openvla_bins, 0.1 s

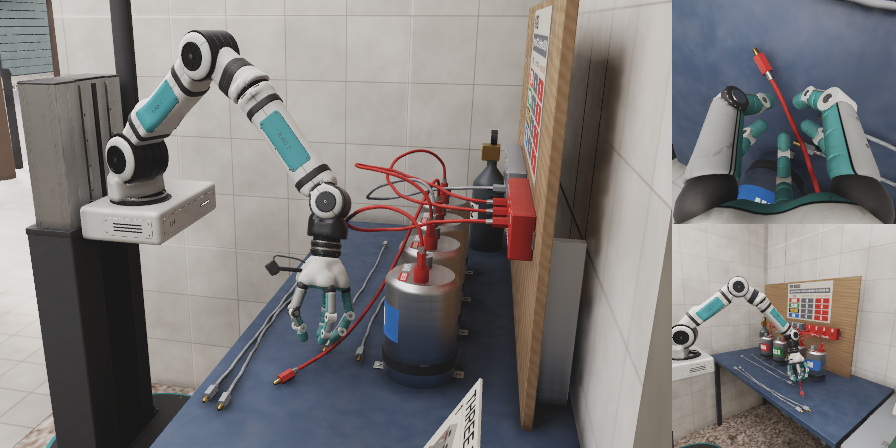R -36 210 1236, -10 99 -2, 75 9 65, 46, tips 0 -31 147, 29 -10 147, 18 25 146, -18 25 146, -29 -10 147. Base. Camera 635, 0 -96 -29

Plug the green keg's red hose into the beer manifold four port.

129 133 128 124 134 131 74 128 128 128 128 128 128 128 128 128 128 128 128 128 128 128 128 128 128
